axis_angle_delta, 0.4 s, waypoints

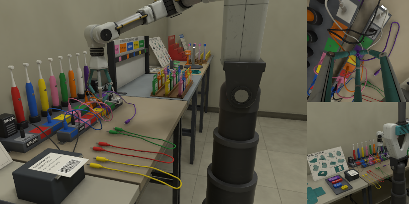R 571 -271 65, 0 0 -100, -100 2 0, 10, tips 0 -12 198, 10 6 199, -10 5 198. Base. Camera 45 644 391, 28 -91 -31, -96 -29 -1

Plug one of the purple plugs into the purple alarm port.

position: 0.1 -0.1 1.6; gripper: 2.1; thumb: 0.0 -0.5 0.1; index: 0.5 0.3 0.1; middle: -0.5 0.3 0.1
base: 0.0 0.0 0.0
